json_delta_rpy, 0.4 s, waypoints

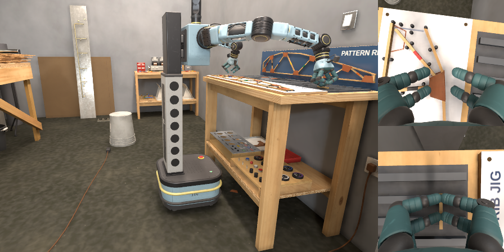R 549 -563 866, 0 -34 -94, -100 0 0, 0, tips 19 -6 109, 19 6 109, -19 6 109, -19 -7 109. L 415 286 887, -5 40 -92, 99 12 0, 32, tips 19 24 109, 19 -24 109, -19 -25 109, -19 25 110. Base. Camera -357 -1500 998, 23 93 -28, 97 -24 0

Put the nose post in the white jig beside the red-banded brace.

{"right": {"position": {"x": -36.8, "y": 143.4, "z": 23.5}, "rotation": {"roll": -0.1, "pitch": 0.0, "yaw": 19.0}, "thumb": {"thumb_x": 0.0, "thumb_y": 1.8, "thumb_z": -0.9}, "index": {"index_x": 0.0, "index_y": -2.6, "index_z": -1.7}, "middle": {"middle_x": 0.0, "middle_y": -1.8, "middle_z": -1.6}, "ring": {"ring_x": 0.0, "ring_y": 2.8, "ring_z": -2.0}}, "left": {"position": {"x": 85.2, "y": 17.0, "z": 3.4}, "rotation": {"roll": 0.4, "pitch": -0.2, "yaw": -28.4}, "thumb": {"thumb_x": 0.0, "thumb_y": 0.2, "thumb_z": 0.1}, "index": {"index_x": 0.0, "index_y": 0.0, "index_z": 0.1}, "ring": {"ring_x": 0.0, "ring_y": -0.1, "ring_z": 0.0}}, "base": {"forward": 0.0, "left": -0.1, "turn_left": 0.0}}
